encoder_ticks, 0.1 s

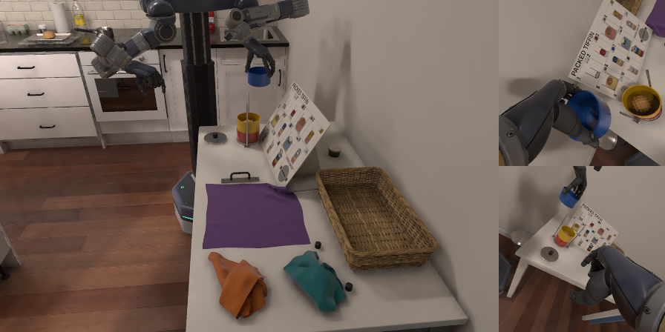R joints 86 67 -61 93 111 -95 -56, 399 -342 1100, 8 19 -98, 42 89 21, 38, tips 15 10 124, 15 84 126, 6 44 74, -10 40 66, -21 39 59. L joints 22 109 -88 111 80 -110 119, 417 108 1121, -5 9 -100, -81 -59 -1, 96, tips 15 13 123, 21 -104 125, 4 -102 125, -13 -99 122, -27 -93 108. Torso joints 641. Base. Camera 1719 -556 1604, -75 36 -55, 43 90 0
3021,2807,1354,3105,3305,973,1408,38,15,10,124,15,84,126,6,44,74,-10,40,66,-21,39,59,2302,3293,1050,3315,2953,797,3401,96,15,13,123,21,-104,125,4,-102,125,-13,-99,122,-27,-93,108,641,0,0,2048

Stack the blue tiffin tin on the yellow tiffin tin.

3021,2807,1354,3105,3306,973,1408,38,15,10,124,15,84,125,6,44,73,-10,40,65,-21,39,59,2227,3294,1013,3218,2947,806,3393,85,14,-12,128,20,-93,128,5,-90,125,-12,-96,122,-28,-95,107,640,0,0,2048
